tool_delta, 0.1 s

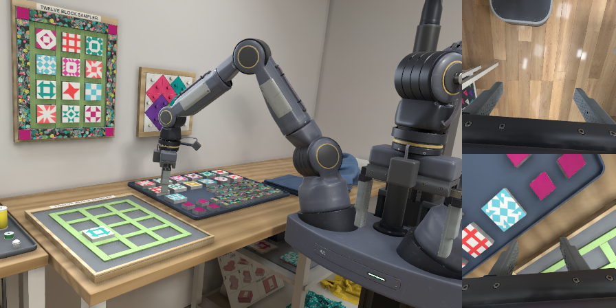R -184 347 1124, -6 100 -2, 21 0 -98, 63. L 267 192 499, 0 100 0, 70 0 -71, 110. Base. Camera 421, 2 19 98, 100 -9 0

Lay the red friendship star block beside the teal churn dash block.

R532450497501499513500 L500500500500500500500 B500500500
